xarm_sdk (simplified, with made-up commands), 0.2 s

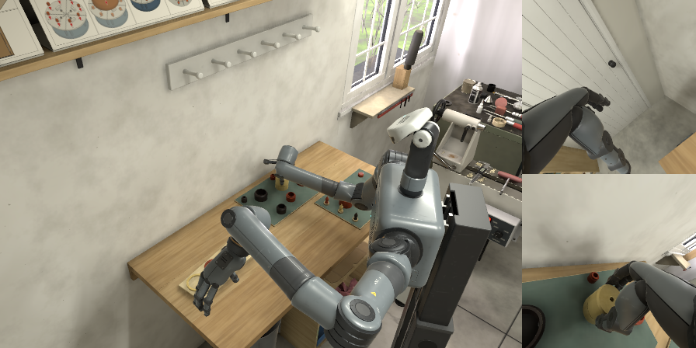R 506 -551 944, 1 0 -100, 17 -99 0, 51, tips 16 14 123, 27 81 125, 6 81 124, -14 43 57. L 507 340 1230, 0 -1 -100, -56 -83 0, 96, tips 17 13 122, 29 -106 123, 6 -107 125, -18 -107 121. Camera 236 1043 2169, 18 -78 -60, -97 -24 2
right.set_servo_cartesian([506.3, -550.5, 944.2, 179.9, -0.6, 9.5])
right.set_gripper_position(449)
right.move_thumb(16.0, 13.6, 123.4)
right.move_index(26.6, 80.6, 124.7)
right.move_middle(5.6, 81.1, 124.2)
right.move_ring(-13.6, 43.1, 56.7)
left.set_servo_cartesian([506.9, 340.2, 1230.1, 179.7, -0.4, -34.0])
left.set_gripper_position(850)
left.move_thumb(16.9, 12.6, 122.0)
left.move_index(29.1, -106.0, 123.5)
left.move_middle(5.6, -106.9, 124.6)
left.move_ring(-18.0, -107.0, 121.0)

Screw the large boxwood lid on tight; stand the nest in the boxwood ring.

right.set_servo_cartesian([506.0, -548.9, 948.1, 180.2, -0.1, 8.5])
right.set_gripper_position(319)
right.move_thumb(21.2, 51.6, 113.2)
right.move_index(25.6, 60.0, 121.2)
right.move_middle(5.6, 62.3, 119.3)
right.move_ring(-13.5, 43.2, 56.7)
left.set_servo_cartesian([507.0, 339.5, 1230.4, 179.7, -0.4, -34.0])
